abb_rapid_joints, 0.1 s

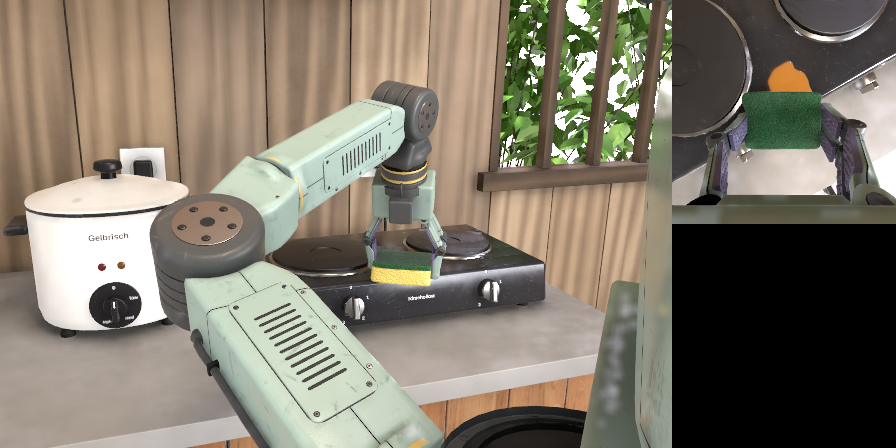R joints 16 109 76 82 82 89 -27, 520 -547 1012, 9 -32 -94, -96 -26 0, 83. Torso joints 588. Camera 220 257 1297, 44 -86 -26, -89 -46 0
MoveAbsJ [16.1,109.2,75.7,81.8,81.6,88.7,-26.8], vmax, fine, tool0;
g_MoveTo 82.6;
Set_torso [587.7];

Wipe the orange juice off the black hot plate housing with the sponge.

MoveAbsJ [17.9,109.1,76.5,80.9,82.0,88.3,-27.5], vmax, fine, tool0;
g_MoveTo 80.8;
